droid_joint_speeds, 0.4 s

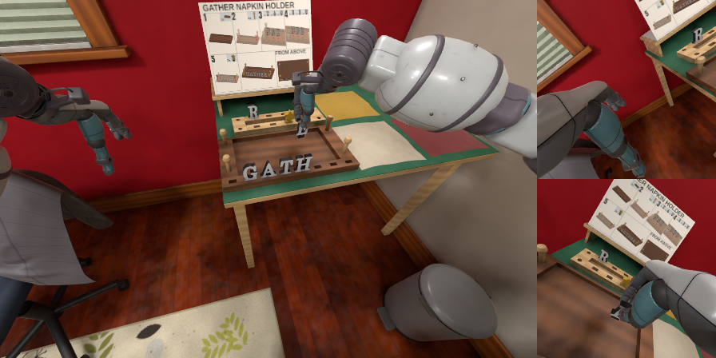R joints 108 59 -64 118 51 -80 57, 767 -248 130, 8 -1 -100, 100 -3 8, 10, tips 21 42 153, 30 71 155, 6 73 155. L joints 82 49 -27 120 48 -98 40, 731 279 135, 0 0 -100, -100 0 0, 119, tips 22 14 152, 30 -130 154, 6 -130 154. Torso joints 272. Base. Camera 257 -18 459, 65 -15 -75, -23 -97 0

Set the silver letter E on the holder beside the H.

[-0.10, 0.25, 0.08, 0.36, 0.01, -0.06, 0.16, 1.00, 0.000, 0.000, 0.000, 0.000, 0.000, 0.000, 0.000, 0.000, 0.000, 0.00, 0.00, 0.00, 0.00, 0.00, 0.00, 0.00, 0.00, 0.000, 0.000, 0.000, 0.000, 0.000, 0.000, 0.000, 0.000, 0.000, 0.000, 0.000, 0.000, 0.000]
